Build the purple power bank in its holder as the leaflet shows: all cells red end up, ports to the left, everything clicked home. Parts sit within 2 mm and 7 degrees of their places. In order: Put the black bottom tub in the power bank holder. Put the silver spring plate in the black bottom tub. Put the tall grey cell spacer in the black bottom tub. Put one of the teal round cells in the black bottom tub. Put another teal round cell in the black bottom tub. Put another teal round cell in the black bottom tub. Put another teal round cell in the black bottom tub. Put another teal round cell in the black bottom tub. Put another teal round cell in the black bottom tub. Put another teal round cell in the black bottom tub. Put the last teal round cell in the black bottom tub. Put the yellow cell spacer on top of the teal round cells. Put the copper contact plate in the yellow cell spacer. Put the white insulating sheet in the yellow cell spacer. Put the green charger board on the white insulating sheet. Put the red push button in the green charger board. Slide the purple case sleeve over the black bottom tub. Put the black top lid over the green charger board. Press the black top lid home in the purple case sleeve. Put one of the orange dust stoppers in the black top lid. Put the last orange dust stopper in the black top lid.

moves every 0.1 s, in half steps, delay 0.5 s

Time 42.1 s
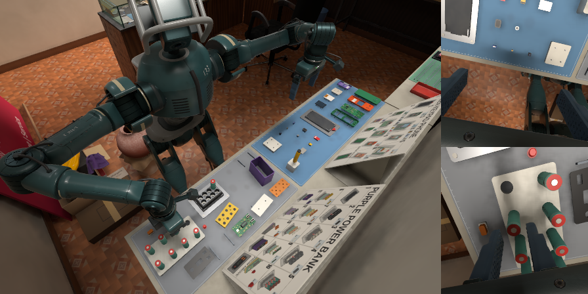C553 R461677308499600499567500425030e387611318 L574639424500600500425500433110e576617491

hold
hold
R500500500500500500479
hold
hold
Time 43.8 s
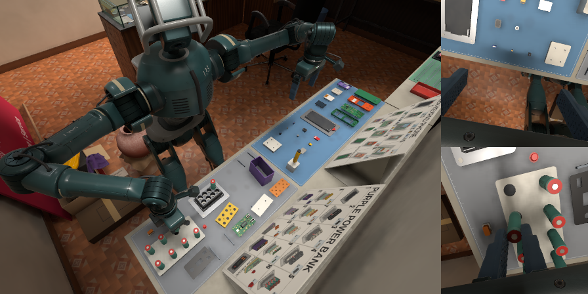C553 R464672311499600500567501425018e389609318 L574639424500600500425500433110e576617491

R559502579e581468499
R547506561e567478502
R531508543e548490502
R515508520e523496502
R505508504
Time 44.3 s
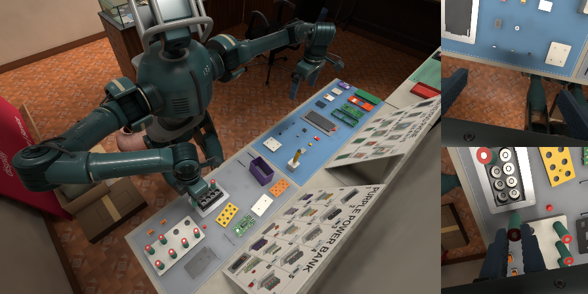C553 R480668333499600499567501425017e408600315 L574639424500600500425500433110e577616491

hold
hold
R500500500
hold
R500498500
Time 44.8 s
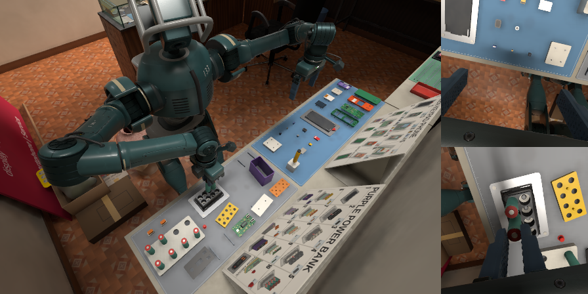C553 R488670343499600500567500425017e419597315 L574639424500600500425500433110e576617491

R500488500
R500480500
R500486500504500495500
R500496500509500491500
R500504500
R500508500503500499500
R502510501
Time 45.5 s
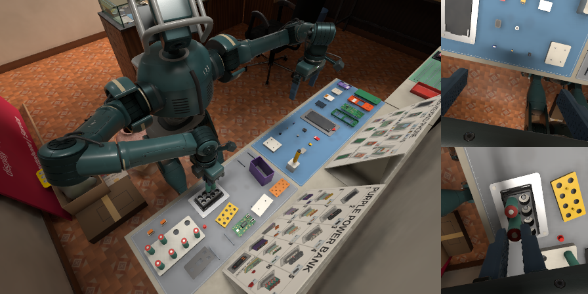C553 R488667343499600500567500426017e419597316 L574639424500600500425500433110e576616491

R502508501
hold
hold
hold
R498502499501500498500
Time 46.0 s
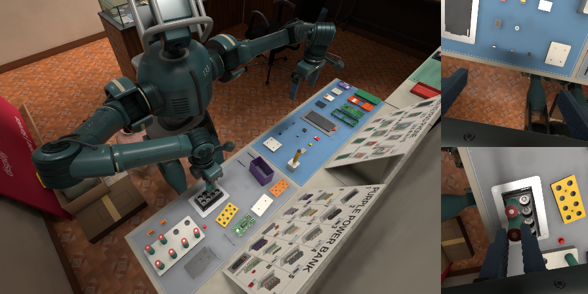C553 R488668343503600504567501426017e416599315 L574639424500600500425500433110e576617491

R498504499
R498506499
R500508500
R500516500
R500522500
R500524500
